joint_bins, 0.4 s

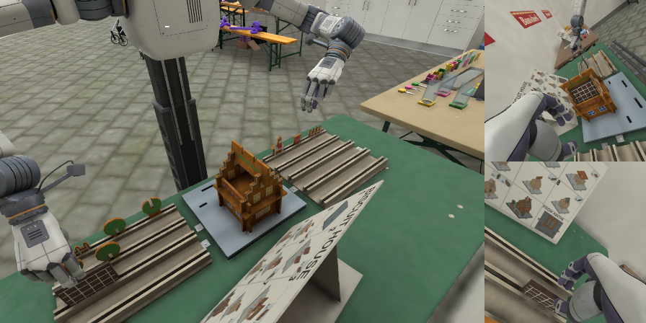R joints 79 80 -121 94 46 -16 51, 481 -493 128, 0 0 -100, 100 0 0, 21, tips 15 29 125, 23 65 126, 6 64 125, -10 40 66, -21 39 59. L joints 33 60 -39 108 100 -59 -48, 478 199 274, 6 -21 -98, -25 94 -22, 31, tips 15 -24 124, 24 -71 125, 6 -70 126, -10 -40 66, -21 -39 59. Torso joints 840. Base. Camera 914 -356 618, -64 44 -63, 59 81 -4

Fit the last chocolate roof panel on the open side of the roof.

129 127 126 126 126 130 131 55 128 128 128 128 128 128 128 128 128 128 128 128 128 128 128 128 128 128 128 128 128 128 84 128 128 128 128 128 128 128 128 128 128 128 128 128 128 128 128 128 128 128
